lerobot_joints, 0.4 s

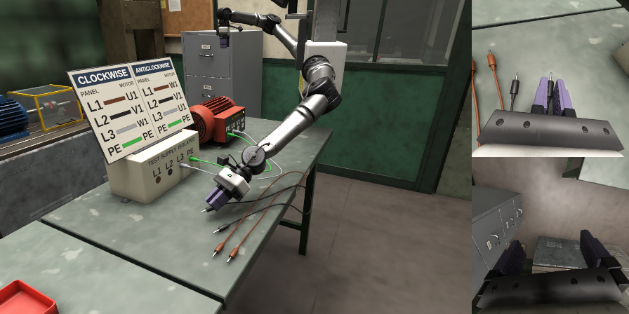R joints 134 42 -118 84 -60 97 -145, 542 -304 1253, 0 0 -100, 0 100 0, 94. L joints 66 88 -103 56 54 -5 -122, 390 908 908, 62 57 -53, 66 -75 -4, 13. Torso joints 318. Camera 238 1609 1374, 11 -90 -41, -99 -12 0
{"right_j1.pos": 133.9, "right_j2.pos": 42.4, "right_j3.pos": -118.4, "right_j4.pos": 83.5, "right_j5.pos": -59.6, "right_j6.pos": 97.2, "right_j7.pos": -145.0, "right_grip.pos": 100, "left_j1.pos": 66.3, "left_j2.pos": 88.4, "left_j3.pos": -102.8, "left_j4.pos": 56.0, "left_j5.pos": 54.0, "left_j6.pos": -4.6, "left_j7.pos": -122.3, "left_grip.pos": 13, "t1.pos": 317.8}

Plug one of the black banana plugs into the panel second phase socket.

{"right_j1.pos": 133.9, "right_j2.pos": 42.4, "right_j3.pos": -118.4, "right_j4.pos": 83.5, "right_j5.pos": -59.7, "right_j6.pos": 97.2, "right_j7.pos": -145.0, "right_grip.pos": 100, "left_j1.pos": 69.4, "left_j2.pos": 92.9, "left_j3.pos": -106.2, "left_j4.pos": 64.1, "left_j5.pos": 49.9, "left_j6.pos": 4.3, "left_j7.pos": -131.2, "left_grip.pos": 0, "t1.pos": 317.8}
